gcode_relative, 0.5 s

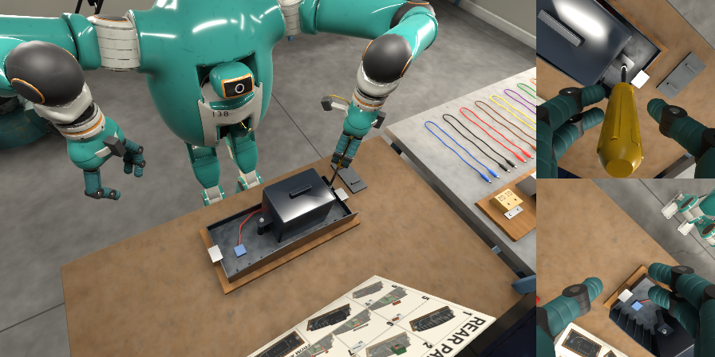R 337 -316 295, 0 0 -100, -70 72 0, 40, tips 0 -29 145, 12 28 147, -12 28 146. L 453 144 269, 1 1 -100, -58 82 0, 38, tips 0 28 145, 12 -26 146, -12 -27 146. Base. Camera 704 -227 742, -46 31 -83, 47 88 6

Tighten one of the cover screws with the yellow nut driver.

T1 G91 G1 X0.0 Y0.0 Z0.0 A0.0 B0.0 C0.0 S40.2
T2 G91 G1 X2.8 Y-2.2 Z0.1 A-0.2 B0.5 C49.3 S38.5
